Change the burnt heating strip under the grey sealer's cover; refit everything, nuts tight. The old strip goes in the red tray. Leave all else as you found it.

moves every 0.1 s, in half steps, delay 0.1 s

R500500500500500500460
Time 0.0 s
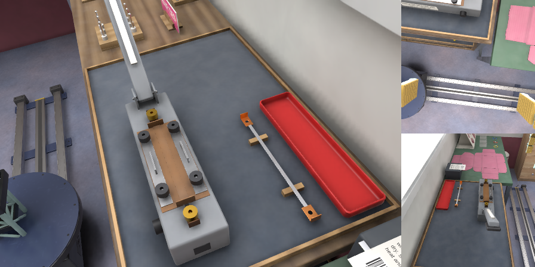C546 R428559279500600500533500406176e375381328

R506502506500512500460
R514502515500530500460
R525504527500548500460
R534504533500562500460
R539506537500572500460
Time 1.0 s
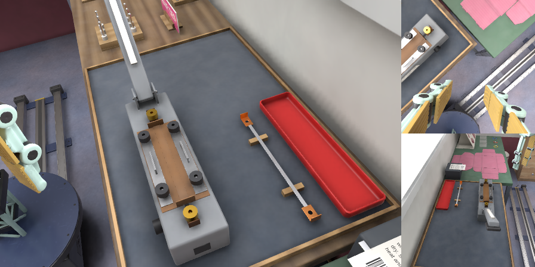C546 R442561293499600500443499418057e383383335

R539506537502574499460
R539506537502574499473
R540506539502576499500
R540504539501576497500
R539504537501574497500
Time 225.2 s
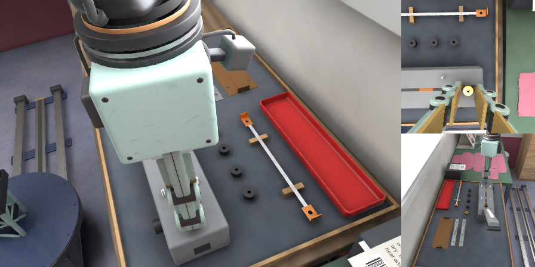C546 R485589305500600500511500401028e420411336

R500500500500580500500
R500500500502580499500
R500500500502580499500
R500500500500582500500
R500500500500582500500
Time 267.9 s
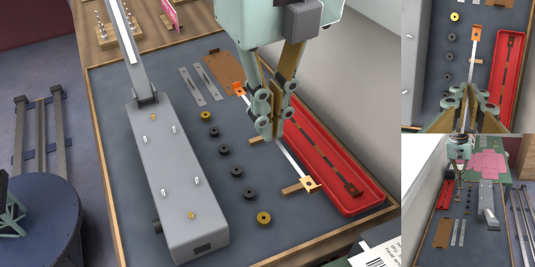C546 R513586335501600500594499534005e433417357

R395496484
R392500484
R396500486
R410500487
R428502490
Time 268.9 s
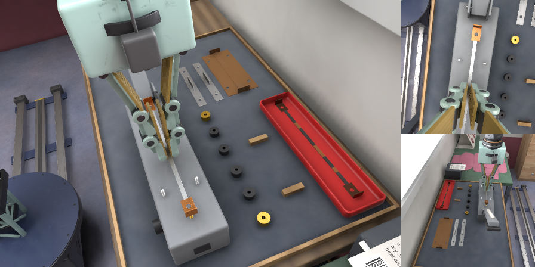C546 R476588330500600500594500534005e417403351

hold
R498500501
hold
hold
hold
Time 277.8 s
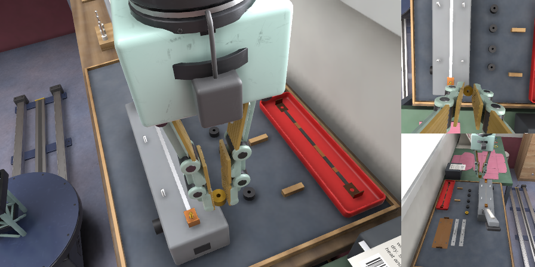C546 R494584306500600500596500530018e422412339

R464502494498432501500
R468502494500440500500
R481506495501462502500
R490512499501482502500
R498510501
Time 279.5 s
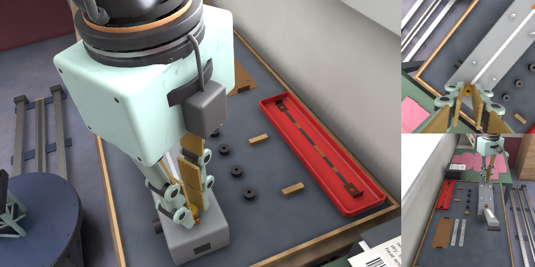C546 R485589305500600500562500578018e420411336

R500500500
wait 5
R500500500500534500500
R500500500500566500500
R500500500500580500500
R500500500500582500500
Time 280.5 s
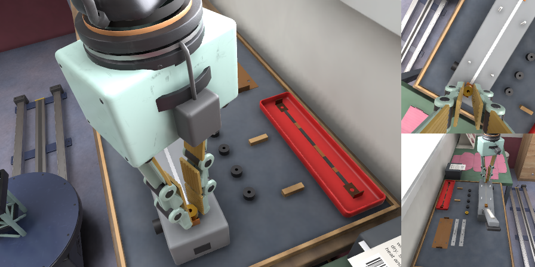C546 R485589305500600500579500561018e420411336

R500500500500584500500
R500500500500584500500
R500500500500582500500
R500500500500582500500
R500500500498584501500
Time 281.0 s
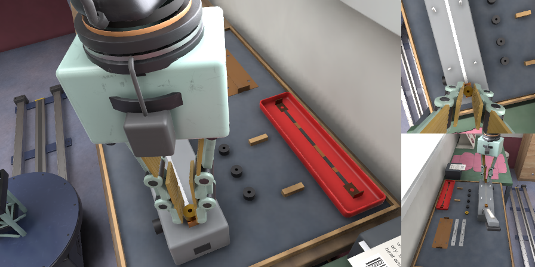C546 R485589305500600500599500489018e420411336

R500500500498584501500
R500500500500584500500
R500500500502584499500
R500500500500584500500
R500500500498584501500
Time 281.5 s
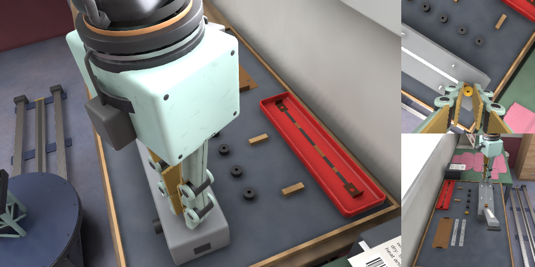C546 R485589305500600500563500423018e420411336

R500500500500584500500
R500500500500584500500
R500502500499584498500
R500502500500584500500
R500502500500584500500
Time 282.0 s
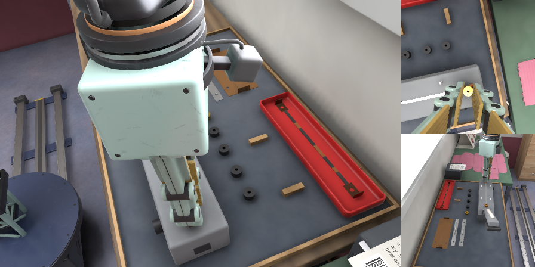C546 R485589305499600500491500400018e420411336

R500502500500584500500
R500502500500584500500
R500502500500584500500
R500502500500584500500
R500502500500584500500
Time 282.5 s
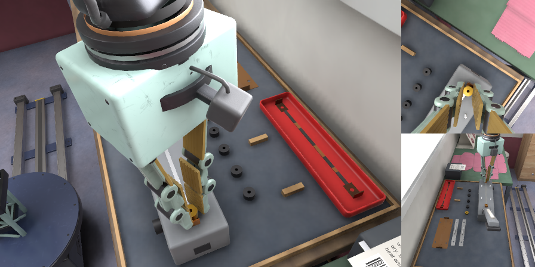C546 R485589305499600500424500435018e420411336

R500502500500584500500
R500502500500584500500
R500502500500584500500
R500502500498584501500
R500502500498584501500
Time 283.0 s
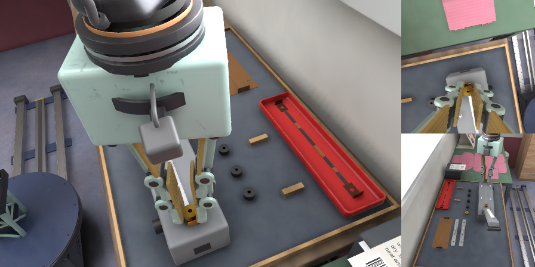C546 R485589305500600500400500508018e420411336

R500502500500584500500
R500502500502582499500
R500502500500582500500
R500502500498584501500
R500502500500584500500
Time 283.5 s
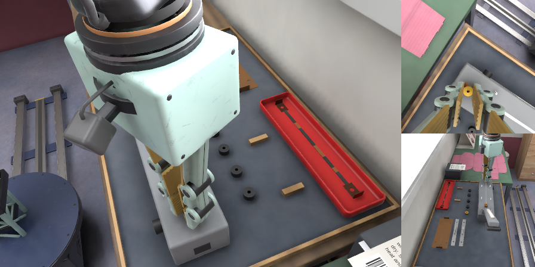C546 R485589305500600500434500575018e420411336

R500502500500582500510
R500502500500554500500
R500502500500522500500
hold
R500504500500496500500
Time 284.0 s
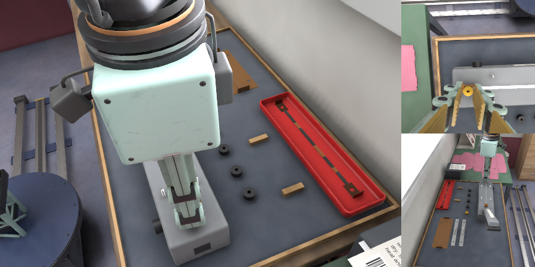C546 R485589305499600500484500599028e420412336

R500502500500468500500
R500500500500436500500
R500500500500418500500
R500498500502416499500
R500498500502418499500
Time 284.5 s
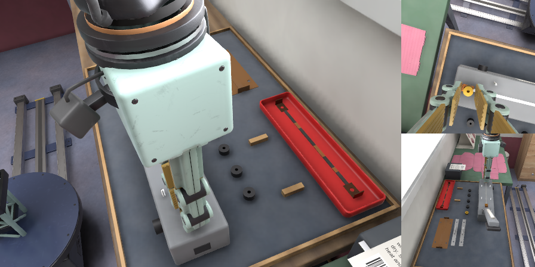C546 R485589305499600500449500586028e420411336

R500498500500418500500
R501498502500418500500
R500500500500418500500
R500500500500420500500
R500500500500420500500
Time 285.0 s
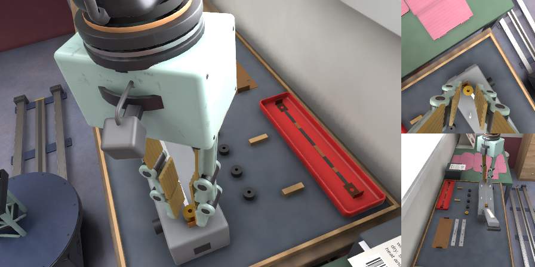C546 R485589305500600500404500527028e420411336

R500500500500418500500
R500500500500418500500
R500500500501418502500
R500500500501420502500
R500500500500420500500
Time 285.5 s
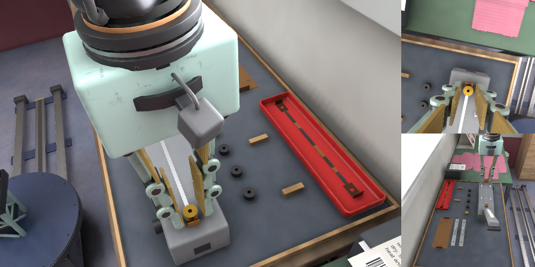C546 R485589305500600500411500454028e420411336

R500500500500418500500
R500500500500418500500
R502500499500418500500
R500500500500420500500
R500500500500420500500
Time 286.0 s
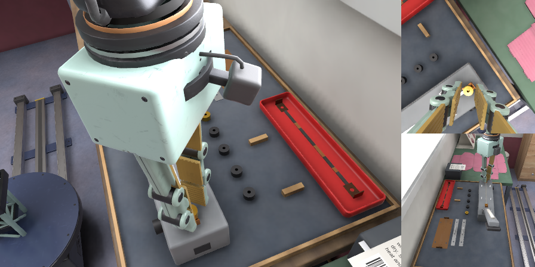C546 R485589305500600500467500406028e420411336

R500500500500418500500
R500500500500418500500
R500500500500418500500
R500500500500418500500
R500500500500418500500
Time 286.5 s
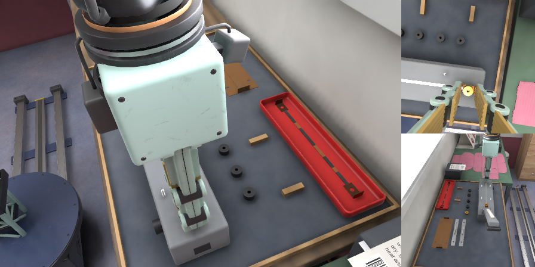C546 R485589305500600500541500409028e420411336

R500500500501420502500
R500500500501420502500
R500500500500420500500
R500500500500418500500
R500500500500418500500
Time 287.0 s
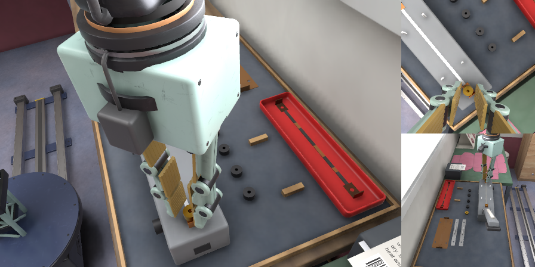C546 R485589305499600500592500461028e420411336

R500500500500418500500
R500500500502420499500
R500500500502420499500
R500500500500418500500
R500500500500418500500
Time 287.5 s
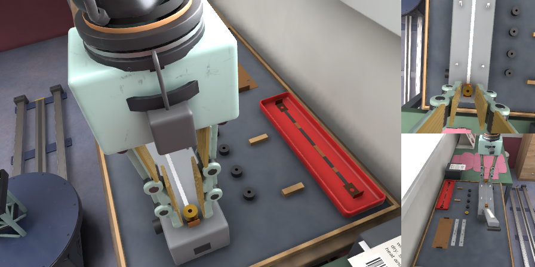C546 R485589305500600500594500535028e420411336

R500502500500418500500
R499504498500438500500
R500502500500470500500
hold
hold
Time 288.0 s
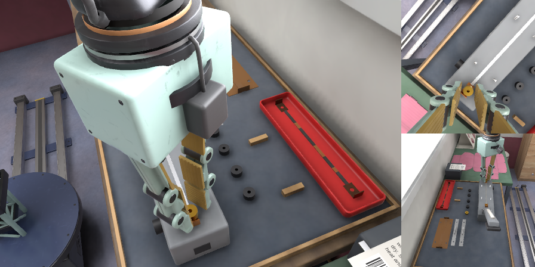C546 R485589305500600500558500581028e420411336

hold
R500500500500500500472
hold
hold
hold
hold
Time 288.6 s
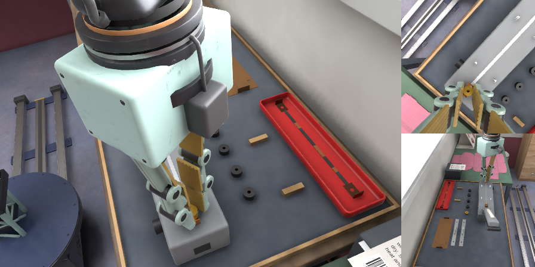C546 R485589305500600500558500581018e420411336

hold
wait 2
R500500500500534500500
R500500500500568500500
R500500500500582500500
R500500500500580500500
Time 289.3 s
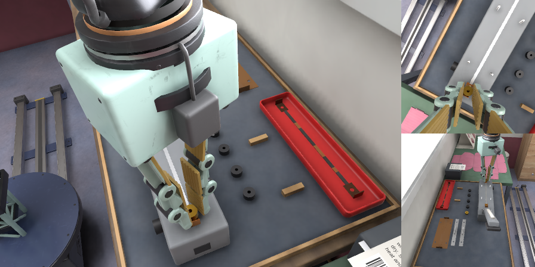C546 R485589305500600500581500559018e420411336

R500500500500580500500
R500500500500582500500
R500500500500582500500
R500500500500582500500
R501500502500582500500
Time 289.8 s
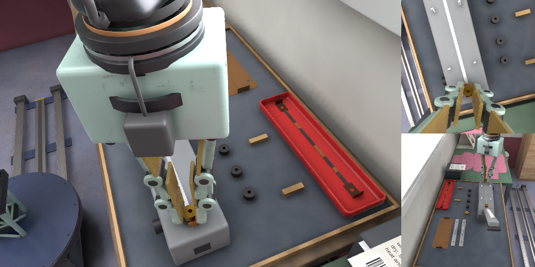C546 R485589305500600500599500488018e420411336

R501500502500580500500
R500500500500580500500
R500500500500582500500
R500500500500582500500
R501500502500582500500
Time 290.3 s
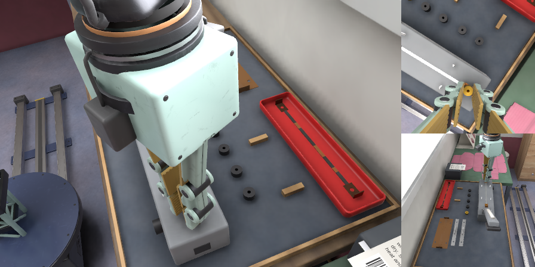C546 R485589305500600500564500423018e420411336

R501500502498580501500
R501500502498580501500
R500500500500582500500
R500500500501582497500
R500500500499582498500
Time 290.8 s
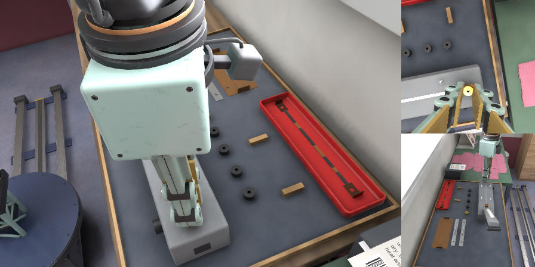C546 R485589305499600500494500400018e420412336

R502500499500580500500
R502500499501582502500
R502500499500582500500
R500500500499582498500
R500500500499580498500
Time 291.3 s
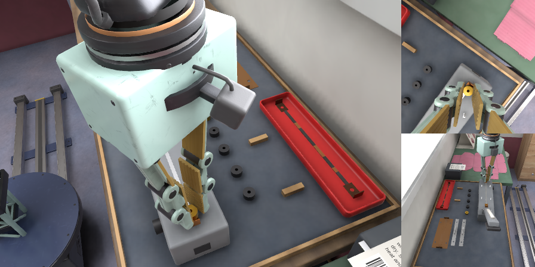C546 R485589305499600500427500432018e420412336

R500500500500580500500
R502500499500582500500
R500500500500582500500
R500500500500582500500
R500500500500582500500
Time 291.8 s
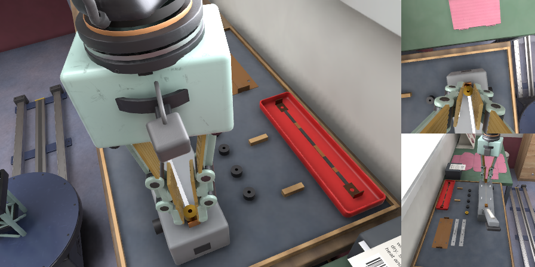C546 R485589305500600500400500500018e420411336

R500500500500582500500
R500500500500582500500
R500500500500582500500
R500500500500580500500
R500500500500580500500
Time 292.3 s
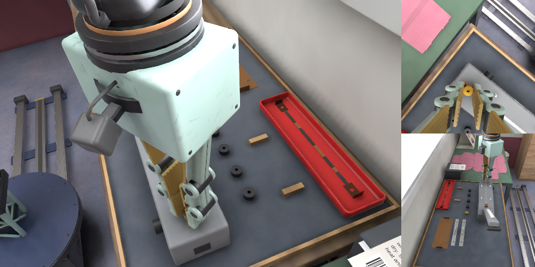C546 R485589305500600500427500569018e420411336

R500500500500582500500
R500500500500582500510
R500500500500560500500
R500500500500528500500
hold
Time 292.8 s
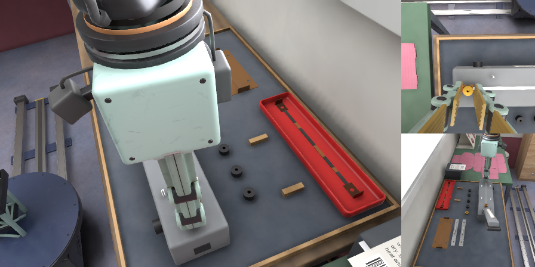C546 R485589305500600500483500599028e420411336

hold
R500500500500478500500
R500500500500446500500
R500498500501424502500
R500498500501418502500
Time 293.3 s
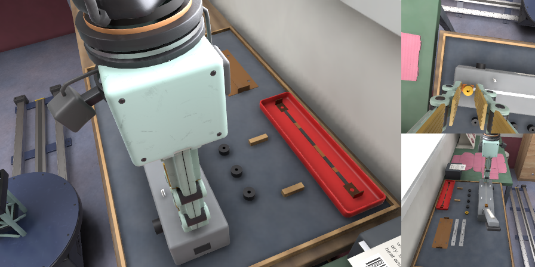C546 R485589305500600500460500592028e420411336

R500500500500418500500
R500500500500418500500
R500500500500418500500
R500500500500420500500
R499500498502420499500
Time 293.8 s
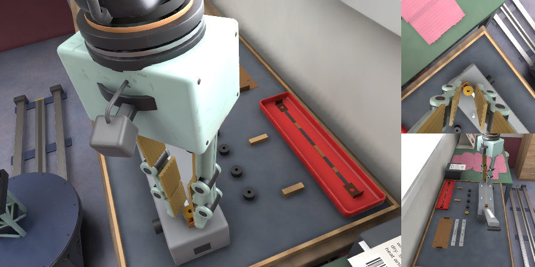C546 R485589305500600500408500539028e420411336

R500500500500418500500
R500500500500418500500
R501500502501418502500
R499500498501418502500
R500500500500420500500
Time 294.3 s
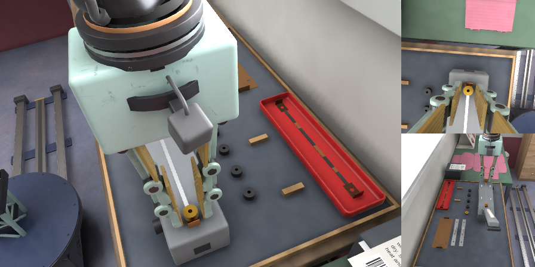C546 R485589305499600500406499465028e420411336

R500500500500420500500
R500500500500418500500
R500500500500418500500
R500500500500420500500
R500500500500420500500
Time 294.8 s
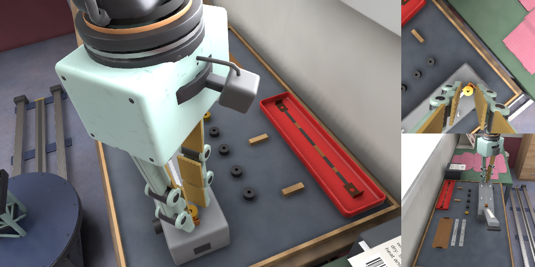C546 R485589305500600500456500410028e420411336

R500500500500418500500
R500500500500418500500
R500500500501418502500
R500500500501418502500
R500500500500420500500
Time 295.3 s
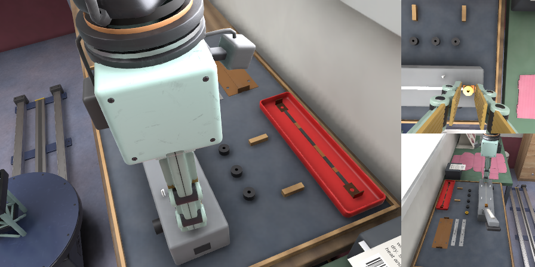C546 R485589305499600500530500405028e420411336

R500500500500420500500
R500500500500418500500
R500500500500418500500
R500500500502420499500
R500500500500420500500
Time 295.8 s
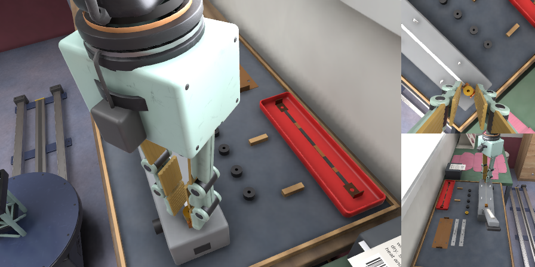C546 R485589305500600500587500451028e420411336

R500500500500418500500
R501500502500418500500
R500500500500418500500
R500500500500418500500
R500500500500420500500
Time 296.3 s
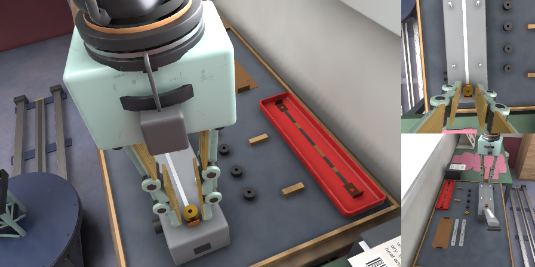C546 R485589305500600500599500516028e420411336

R500502500501420502500
R500502500501418502500
R500502500500428500500
R499502498500458500500
hold
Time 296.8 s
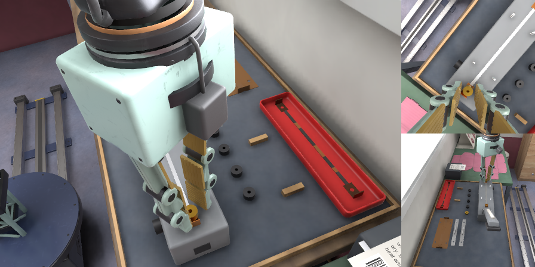C546 R485589305499600500560501580028e420411336

hold
hold
R500500500500502500472
hold
hold
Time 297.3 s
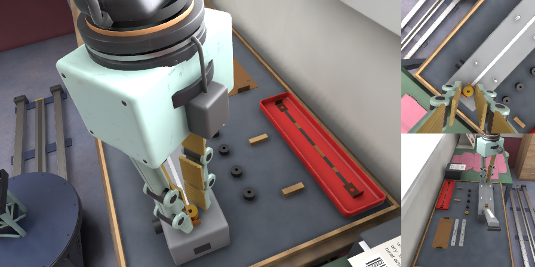C546 R485589305499600500558501581027e420412336

hold
hold
hold
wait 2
R500500500500532500500
R500500500500566500500
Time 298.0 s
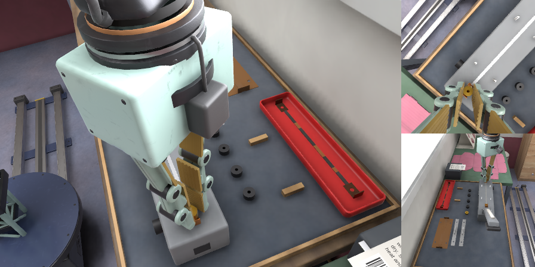C546 R485589305499600500560501580018e420411336

R500500500499582498500
R500500500499582498500
R500500500500580500500
R500500500500580500500
R500500500500582500500
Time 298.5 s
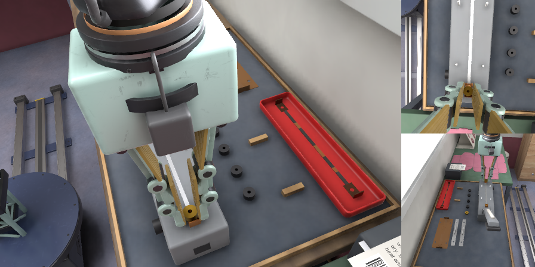C546 R485589305499600500598501518018e420411336

R500500500500582500500
R500500500500582500500
R500500500500582500500
R500500500500582500500
R500500500500580500500
